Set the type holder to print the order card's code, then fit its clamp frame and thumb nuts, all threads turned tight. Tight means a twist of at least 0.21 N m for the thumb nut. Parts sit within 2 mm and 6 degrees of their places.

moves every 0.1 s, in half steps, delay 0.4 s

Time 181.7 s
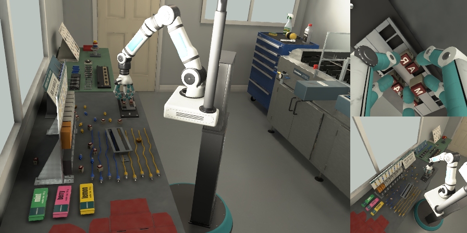C525 R437702740502600493477507597048t500468647i530490646m519526647r481526647l470490646e500567713

Rr502500499
hold
hold
hold
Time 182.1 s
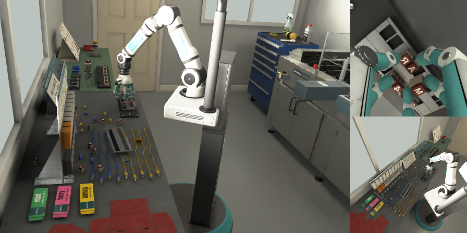C525 R437702740502600493478507597048t500468647i530490646m519526647r481525647l470490646e500567712

R502508502500498500500m498499500
R503516504500496500500
R501520504500496500500r502501500
R501518504
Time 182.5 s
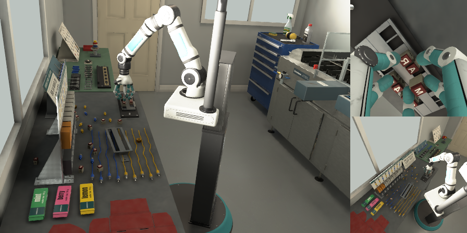C525 R437702740502600493477507597048t500468647i530490646m519526647r481525646l470490646e500567712

R502518502
R502516502r502500500
R502514500
R502510500
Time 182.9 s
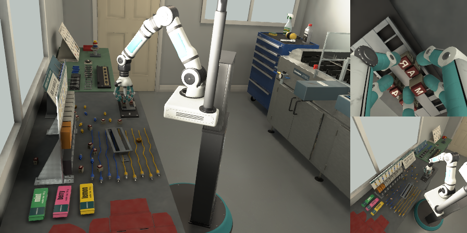C525 R437706740502600493475507597048t500468647i530490646m519526647r481526646l470490646e498568713

R502506500
R502504500m498500499
hold
hold
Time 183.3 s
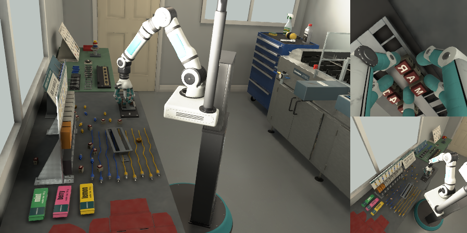C525 R437710741502600493475507597048t500468647i530490646m519525647r481526647l470490646e495570715

Rt500498500i502500500m499501499r501501500l498499500
R504498497t500495500i505499500m501505499r498504500l495498500
R503498495t500493500i507498500m503507500r496507500l493498500
Rm504508500r496507500
